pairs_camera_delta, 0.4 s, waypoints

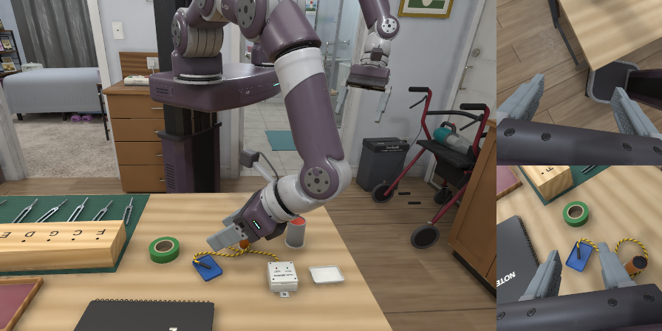R -45 124 551, -71 48 52, 37 -37 85, 52. L 295 -139 801, -27 96 9, -84 -28 46, 94. Camera 438, 3 -91 -42

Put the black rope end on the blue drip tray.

R: position x=+72 y=-37 z=-20 rotation rx=-1.8 ry=+2.0 rz=-4.3 grip=+27 | L: position x=+1 y=+0 z=+1 rotation rx=-0.1 ry=+0.0 rz=+0.0
